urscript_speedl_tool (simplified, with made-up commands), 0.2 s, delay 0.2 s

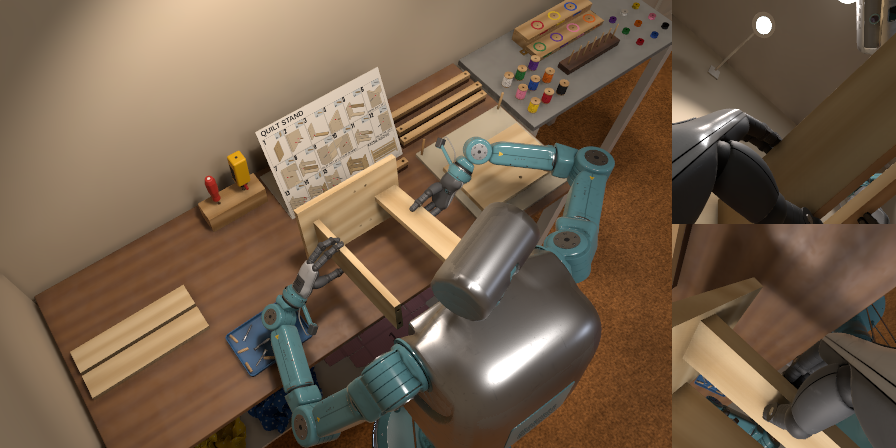R 177 1351 832, -83 -1 -56, 12 97 -19, 11, tips 16 34 124, 20 60 125, 5 61 125. L -16 1348 699, 83 1 56, 12 97 -19, 84, tips 16 2 125, 20 -97 126, 3 -97 125. Base. Camera 2397, -2 86 51, 100 2 0

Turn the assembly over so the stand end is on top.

right: speedl(in_tool([0.002, -0.023, 0.001, 0.01, -0.01, -0.67]), a=5)
right: rq_move(255)
right: set_thumb([0.000, 0.000, 0.000])
right: set_index([0.000, 0.000, 0.000])
right: set_middle([0.000, 0.000, 0.000])
left: speedl(in_tool([0.002, -0.023, -0.003, 0.01, -0.01, 0.70]), a=5)
left: rq_move(72)
left: set_thumb([0.000, 0.000, 0.000])
left: set_index([0.000, 0.000, 0.000])
left: set_middle([0.000, 0.000, 0.000])
set_base([0.000, 0.000, 0.00])
